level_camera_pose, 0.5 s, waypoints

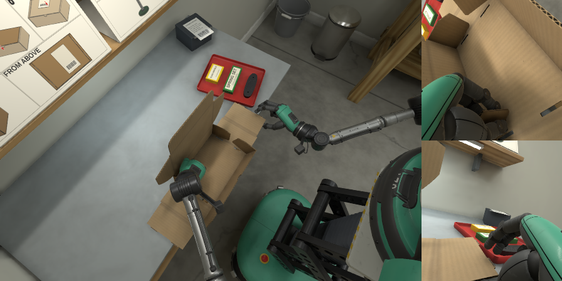R 223 783 476, -70 65 31, -31 -66 69, 39, tips 15 20 124, 24 73 125, 6 74 125, -10 40 66, -22 39 60. L -36 794 230, -33 94 -3, -46 -19 -87, 0, tips 23 -39 125, 25 -52 124, 4 -45 120, -10 -43 56, -21 -42 50. Base. Camera 814, 4 90 43, 100 -5 0
R556696369430565531469434569039t500500500i500500500m500500500r500500500l500500500 L491698308467594497454481413000t500500500i500500500m500500500r500500500l500500500 B500500500

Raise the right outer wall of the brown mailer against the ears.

R551678364434571526468442575038m500499500r500500499l500500499 L491702307468595495454480413000t498465482i495514493m501506496
